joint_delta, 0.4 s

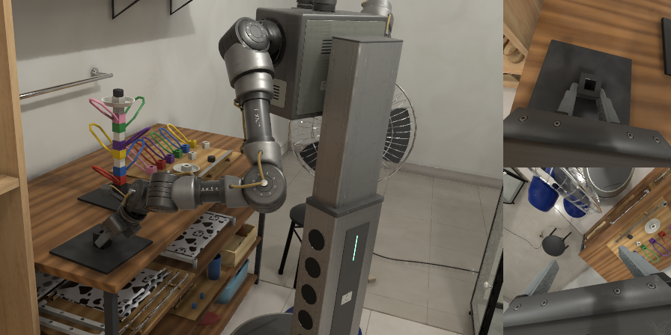R joints 148 41 -132 114 -75 38 152, 450 -341 503, 0 0 -100, 0 100 0, 110. L joints -40 10 52 109 -44 -29 -141, 199 584 34, 58 26 -77, 41 -91 0, 34. Torso joints 829. Base. Camera -913 1085 703, 70 -63 -35, -64 -76 8

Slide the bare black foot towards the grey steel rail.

R499498500498500500500500 L497503501502495503504526 B500500500
